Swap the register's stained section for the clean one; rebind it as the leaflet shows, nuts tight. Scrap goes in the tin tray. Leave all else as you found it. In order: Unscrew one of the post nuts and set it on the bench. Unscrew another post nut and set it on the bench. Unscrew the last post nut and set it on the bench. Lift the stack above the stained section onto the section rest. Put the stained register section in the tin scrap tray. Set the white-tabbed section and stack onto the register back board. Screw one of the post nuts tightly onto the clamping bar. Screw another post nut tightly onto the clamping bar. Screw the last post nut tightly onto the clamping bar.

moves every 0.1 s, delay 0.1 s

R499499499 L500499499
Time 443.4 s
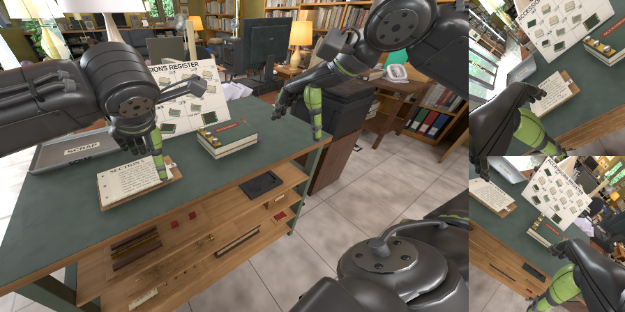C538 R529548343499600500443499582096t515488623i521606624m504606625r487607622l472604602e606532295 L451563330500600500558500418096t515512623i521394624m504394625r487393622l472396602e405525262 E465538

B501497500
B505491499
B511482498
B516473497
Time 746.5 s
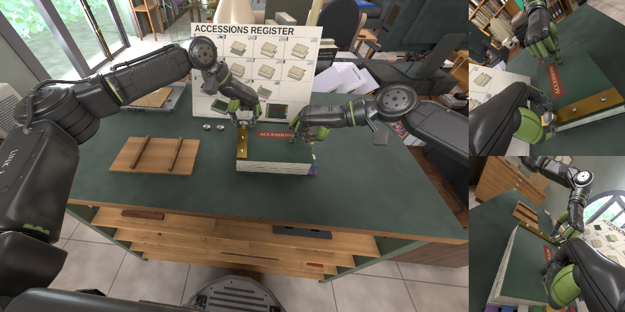C549 R539590346466593512412464531000t521544580i517551626m506544575r490540566l480534561e617557272 L502588362500600500401500488022t515470625i524436625m506432625r490460566l479461560e418549318 E507549

Lt500497499i500502499m500501500
Lt501494498i499504499m500502499r500499498l500499498
Lr500500497l500500497
Lt501490497i499505499m500504499r500500497
Lt501488496i499506498m500504499r500500497l501500497
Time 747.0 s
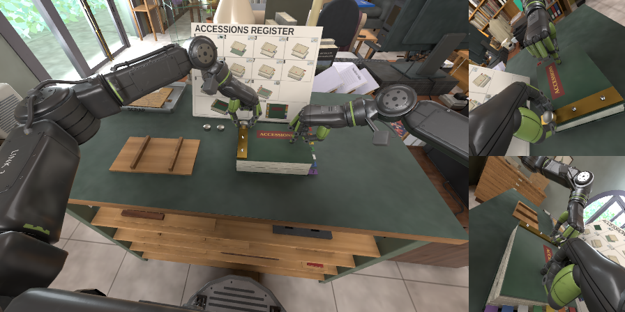C549 R539590346466593513412464531000t521544580i517551626m506544575r490540566l480534561e617557272 L502588362500600500401500488018t515468624i524436625m506434624r490460563l479461557e418549318 E507549

L500499500t501487496m500504499r500500497
L500499500500501500500t501485495i499508498m500505498r500500497l501499498
L500499500500503500500t502482494i499509498m500507498r500500497l500499498
L500499500500506500500l500500498
L500499500500511500500r500499497l500500498e508500503
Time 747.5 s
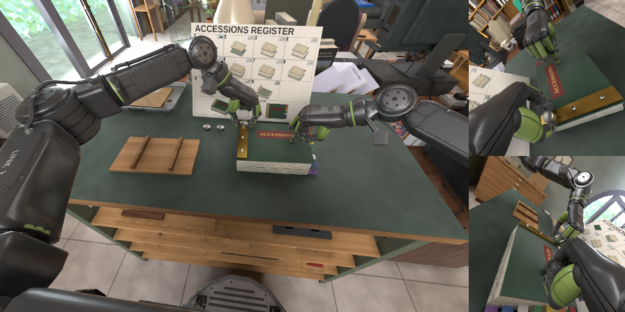C549 R539590346466593513412464531000t521544580i517551626m506544575r490540566l480534561e617557272 L502588362500600500400500491016t516467624i524437625m506435624r490460559l479460554e419550319 E507549

L500499500500516500500t500483494i498509497l500499498
L500499500500520500500
L499499500500523500500t499481493i498511496r500499499l500499499
L499499500500525500500t498479492i499512496m500507497l500499499
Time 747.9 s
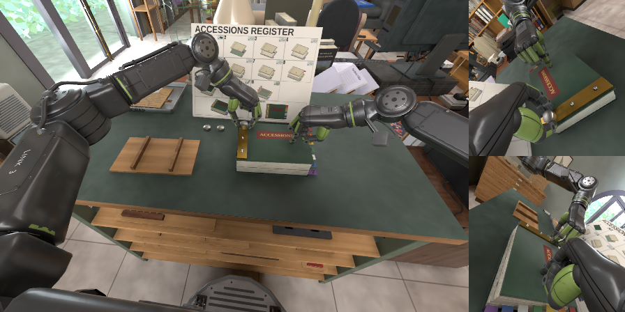C549 R539591346466593513412464531000t521544580i517551626m506544575r490540566l480534561e617557272 L502589362500600500401500517016t518467624i523436625m506436624r490459557l478459552e426551320 E507549

L499499500500525500500t498477491i498514495m500509496r500499499
L499499500501526500500t497476490i498517494r499499499
L499499499501526501500t495476491r499499499
L499499499500526501500t493477491i499519494
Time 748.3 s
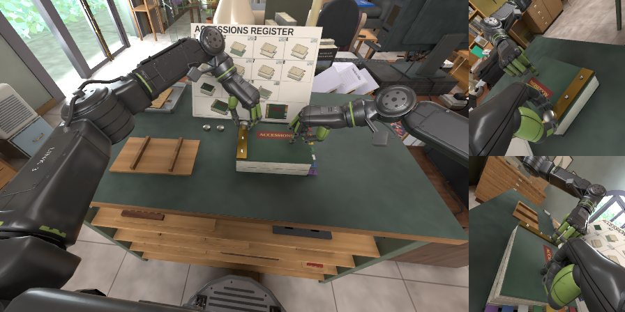C549 R539591346466593512412464531000t521544580i517552626m506544575r490540566l480534561e617557272 L502589363501600500414501551017t522466624i522433626m506437624r490458556l478458551e439551321 E507549

L498499499500525501500t491476490i500518494m499507497r500499500
L497499498500516501500
L497499498t496475489m499508496
hold
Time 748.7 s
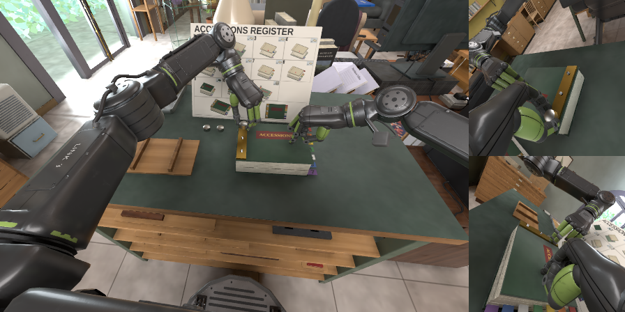C549 R538591345466593512412464531000t521544580i516552626m506544575r490540566l480534561e616557272 L502589363501600500430501572017t524466624i520431626m505438623r490457556l478458551e449549321 E507549

hold
L499499499500500500500
hold
Lt493476490m501505498
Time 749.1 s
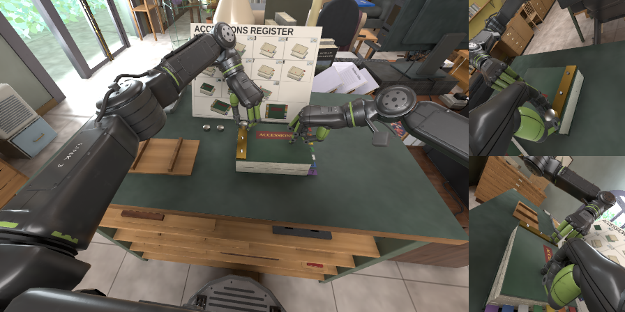C549 R539591346466593512412464531000t521544580i517552626m506544575r490540566l480534561e617557271 L503589363502600499430502571016t526465623i521431626m505440622r490457556l478458551e449549321 E507549

L498499498
L499499499500500500500
hold
hold
hold
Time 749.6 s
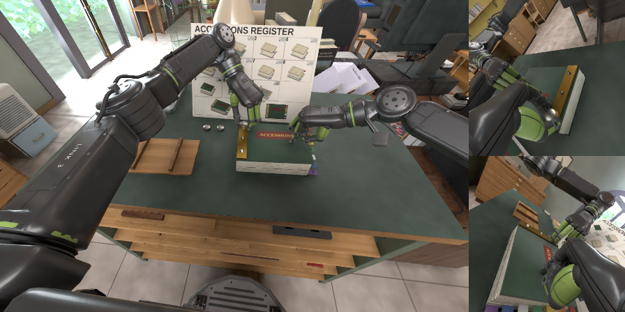C549 R539591346466593512412464531000t521544580i517552626m506544575r490540566l480534561e617557272 L503589363503600499429502571016t526465623i521431626m506439623r490457556l478458551e449549321 E507549

L499499499500500500500
hold
hold
hold
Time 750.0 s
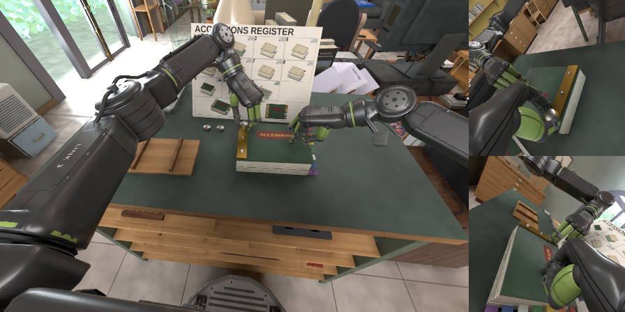C549 R539591346466593512412464531000t521544580i517552626m506544575r490540566l480534561e617557272 L503589363503600499428503570016t526465623i522431626m506439623r490457556l478458551e449549321 E507549

hold
L497499498500503502500t495486496i500511498m500503499
L496499496501503503500t500499500i500501500m500501500
L496499496501496503500t500502500i500498500m500498500
L496499497500487501500t500503500i500496500m500496500
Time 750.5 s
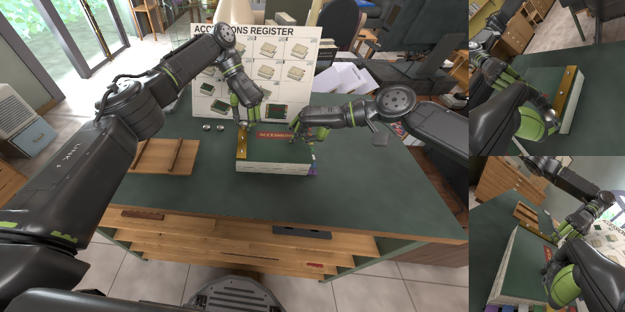C549 R539591346466593512412464531000t521544580i516552626m506544575r490540566l480534561e616557272 L502588363500600501427500569019t526467624i521430627m506438624r490457556l478458551e447549321 E507549

L496499498499474500500
L498499498499462500500
L499499498500456500500i500501500e448506494
L499498498500456499500
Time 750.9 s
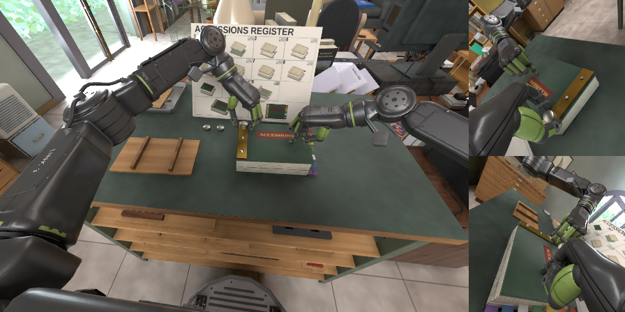C549 R539591346466593513412464531000t521544580i517551626m506544575r490540566l480534561e617557272 L502588362499600500403499526024t526469624i521427627m506434624r490457556l478458551e428553320 E507549

L499499498500456499500m500502499
L500500498500459499500e470491492
L501499499500474499500
L500498500500490499500m500503499
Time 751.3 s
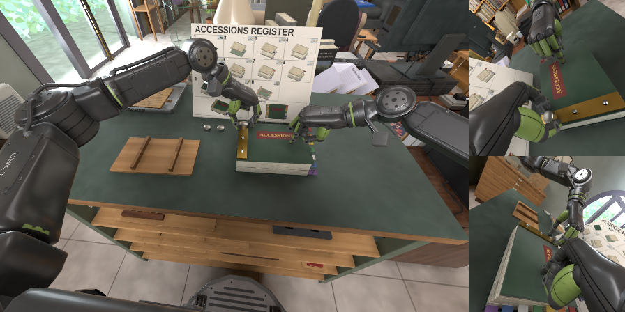C549 R539591346466593513412464531000t521544580i517552626m506544575r490540566l480534561e617558272 L502588362500600500404500473024t526469624i521428627m506434624r490457556l478458551e416550318 E507549

hold
hold
Lt489498501i503509499m500497502r500503510l501503509
L499500499
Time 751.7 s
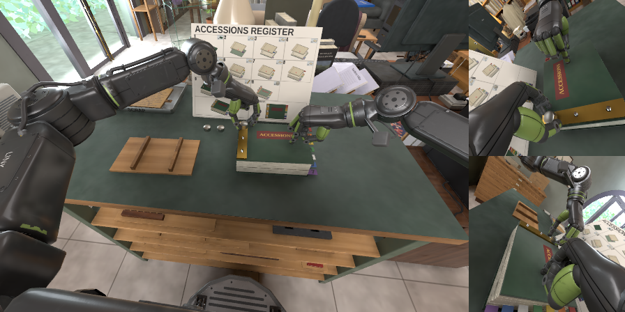C549 R539591346466593512412464531000t521544580i517552626m506544575r490540566l480534561e617558272 L502588362500600500404500471022t524469624i522430626m506434624r490458558l478459553e416550317 E507549

L499500499500501500500t491497500i502509499
L500499500500502500500t497499499i500502499
L500499500500508500500t500494498i499504499m500503499l500500499
L499499500500513500500t502490497i499506498m500505499r500500497l501500497
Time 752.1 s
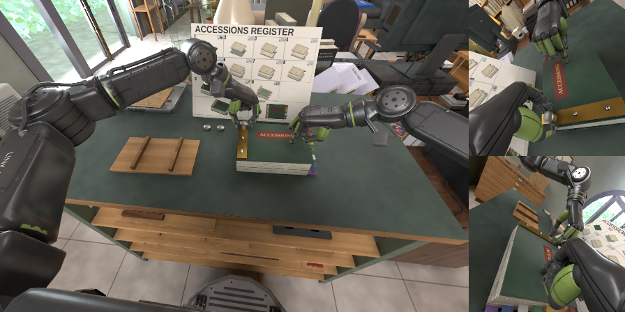C549 R539591346466593513412464531000t521544580i517552626m506544575r490540566l480534561e617558272 L502588362500600500403500477020t516469624i524436626m506432625r490460566l479461559e417550318 E507549

L499499500500511500500t502489497
L500499500500506500500i499507498m500503499r500500497l501499497
L500499500500503500500r500500497l501500497
Ll500500498
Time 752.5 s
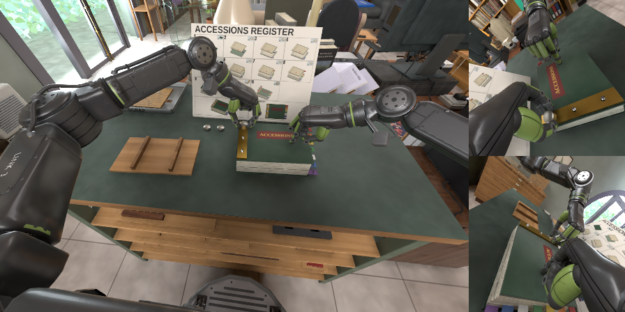C549 R539591346466593513412464531000t521544580i517552626m506544575r490540566l480534561e617558272 L502588362500600500401500488018t518467624i524436626m506434625r490460562l479461556e419551318 E507549

Li498507498r500500497l500500498
hold
Lt500487496i498509498m500504499r500499497l500499498
Lt501478492i498513496m500508497
Lt502473489i498516495m499511496
Lr500499499l500499499
L500499500500501500500t502473488i498516494r500499499
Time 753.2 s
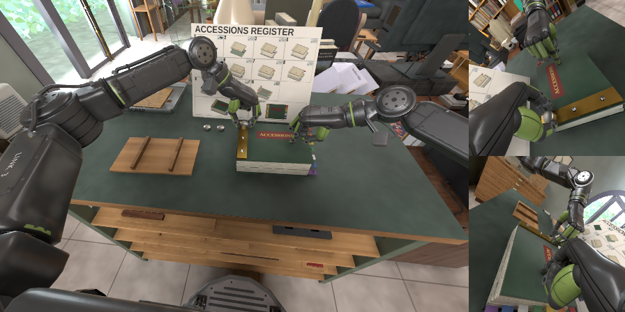C549 R539591346466593513412464531000t521544580i517552626m506544575r490540566l480534561e617558272 L502588362500600500401500488016t519466624i524437626m506435625r490459558l479460552e419552318 E507549

L500499501500503500500t502473489l500499499
L499498501501506500500t500475489m501511495r500499499
L499498501501511500500
L499498501500515500500
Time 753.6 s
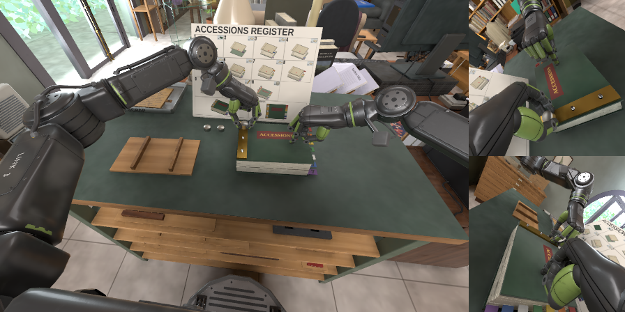C549 R539591346466593513412464531000t521544580i517552626m506544575r490540566l480534561e617558272 L502589362500600500400500495012t521464624i525439625m505435624r490458557l478459551e420552319 E507549

L499498501500520500500t497476489r499499499
L499497500500524500500
L499497500500525500500t493477490i496516494m500510496
L499497500500526500500e529493505
